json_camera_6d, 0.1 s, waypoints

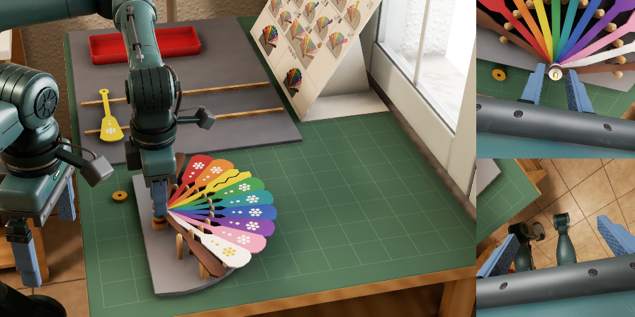R -231 103 911, 0 82 58, -15 57 -81, 110. L -127 66 1190, -1 79 61, 23 60 -77, 30. Base. Camera 808, 0 -82 -58
{"right": {"position": [-0.231, 0.103, 0.911], "rotation": [0.988, 0.091, -0.122, -0.153, 0.571, -0.807], "gripper": 0.110}, "left": {"position": [-0.127, 0.066, 1.190], "rotation": [0.972, -0.135, 0.191, 0.234, 0.595, -0.769], "gripper": 0.030}, "base": [0.000, 0.000, 0.000]}

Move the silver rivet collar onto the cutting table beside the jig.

{"right": {"position": [-0.231, 0.103, 0.911], "rotation": [0.988, 0.091, -0.122, -0.153, 0.571, -0.807], "gripper": 0.110}, "left": {"position": [-0.127, 0.068, 1.191], "rotation": [0.972, -0.135, 0.191, 0.234, 0.595, -0.769], "gripper": 0.030}, "base": [0.000, 0.000, 0.000]}
